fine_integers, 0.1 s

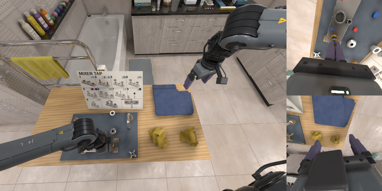R 421 -372 1204, 0 0 -100, 0 -100 0, 94. L 348 145 956, 0 0 -100, 99 -15 0, 7. Base. Camera 221 -23 1636, 45 -17 -87, -35 -94 0
42122,-37203,120444,-31415,0,0,9400,34758,14467,95585,-23855,-20440,74,653,0,0,0

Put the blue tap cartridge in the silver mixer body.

42125,-37204,120445,-31414,1,-1,9400,34754,14469,95064,-23852,-20437,80,0,-2,-16,0
